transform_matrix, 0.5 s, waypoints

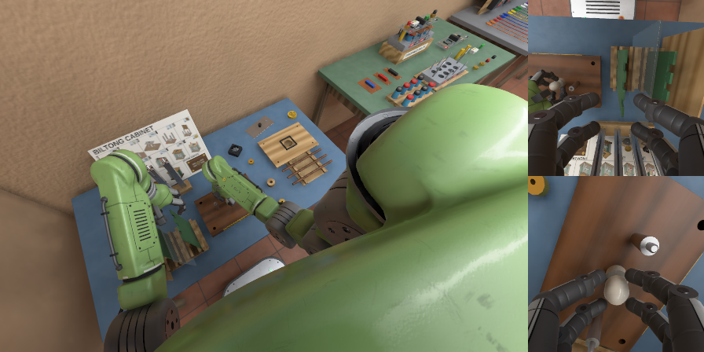R 465 -99 821, -1 0 -100, -89 -46 1, 20, tips 19 -18 146, 18 18 147, -18 18 146, -18 -18 147. L 424 93 1055, 0 0 -100, 0 100 0, 36, tips 18 26 146, 18 -26 146, -18 -26 146, -18 26 146. Base. Camera 87 -36 1675, 39 -26 -88, -56 -83 0
right matrix: 0.460 -0.888 -0.006 0.465 -0.888 -0.460 -0.002 -0.099 -0.001 0.007 -1.000 0.821; gripper: 0.020; thumb: 0.019 -0.018 0.146; index: 0.018 0.018 0.147; middle: -0.018 0.018 0.146; ring: -0.018 -0.018 0.147
left matrix: -1.000 0.005 0.003 0.424 0.005 1.000 0.004 0.093 -0.003 0.004 -1.000 1.055; gripper: 0.036; thumb: 0.018 0.026 0.146; index: 0.018 -0.026 0.146; middle: -0.018 -0.026 0.146; ring: -0.018 0.026 0.146
base: 0.000 0.000 0.000

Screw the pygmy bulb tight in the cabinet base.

right matrix: 0.619 -0.785 0.000 0.465 -0.785 -0.619 -0.008 -0.099 0.006 0.005 -1.000 0.818; gripper: 0.002; thumb: 0.019 -0.008 0.146; index: 0.018 0.008 0.147; middle: -0.018 0.011 0.146; ring: -0.018 -0.009 0.147
left matrix: -1.000 0.005 0.003 0.424 0.005 1.000 0.005 0.093 -0.003 0.005 -1.000 1.055
